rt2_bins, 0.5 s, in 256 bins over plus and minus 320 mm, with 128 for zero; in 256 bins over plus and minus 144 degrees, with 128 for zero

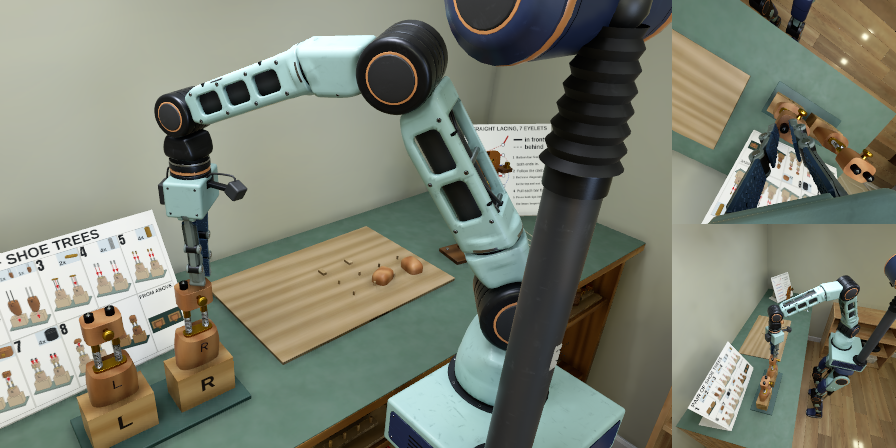R 465 278 288, 0 1 -100, -73 68 1, 21. Base. Camera -309 594 811, 69 -55 -47, -61 -79 3

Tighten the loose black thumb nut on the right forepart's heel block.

0 128 128 131 128 128 165 217 128 128 128
